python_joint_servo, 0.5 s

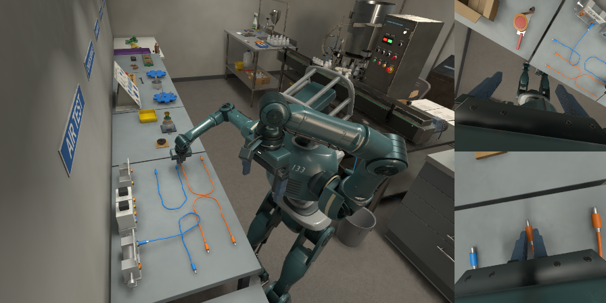R joints 101 104 -119 107 -123 82 113, 263 -616 30, -9 -43 -90, -98 22 0, 12. L joints 160 17 -130 71 -28 107 -142, 393 139 501, 0 0 -100, 0 -100 0, 110. Torso joints 402. Base. Camera 777 482 952, -50 -64 -58, -81 59 5
right.servo_j([1.760, 1.813, -2.077, 1.875, -2.148, 1.438, 1.978])
right.gripper.move(0.012)
left.servo_j([2.790, 0.303, -2.265, 1.233, -0.483, 1.866, -2.472])
left.gripper.move(0.110)
torso.move(0.402)
base.move(0.000, 0.000, 0.000)

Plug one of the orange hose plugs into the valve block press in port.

right.servo_j([1.897, 1.818, -1.870, 2.003, -2.083, 1.719, 1.764])
right.gripper.move(0.000)
left.servo_j([2.789, 0.305, -2.266, 1.239, -0.484, 1.862, -2.472])
torso.move(0.403)
